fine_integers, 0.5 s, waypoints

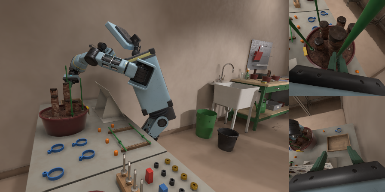R 563 -262 1204, 52 37 -77, 57 -82 0, 64. L 591 155 1023, 3 70 -71, 100 -5 0, 7. Base. Camera 22 1317 1301, -1 -97 -25, -100 0 4
56287,-26229,120446,-26502,-8330,-9534,6439,59131,15468,102339,-18116,-17249,-7380,654,0,0,0

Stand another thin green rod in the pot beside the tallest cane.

56289,-26249,120477,-26497,-8328,-9539,6439,59131,15456,100249,-18121,-17242,-7389,0,-8,7,0
